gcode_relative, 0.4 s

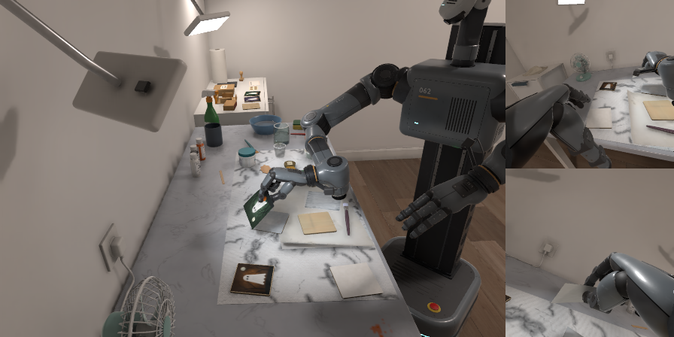R 685 -262 115, 56 -39 -73, 41 -64 65, 0, tips 17 40 122, 24 53 124, 6 45 64, -14 43 57. L 549 121 164, 4 -45 -89, -96 23 -16, 96, tips 17 13 122, 29 -106 123, 6 -107 125, -18 -107 121. Camera 1271 337 661, -60 -65 -47, -71 70 -6

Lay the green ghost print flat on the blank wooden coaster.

T1 G91 G1 X-74.7 Y51.0 Z-0.7 A3.5 B-5.8 C-7.0 S0.0
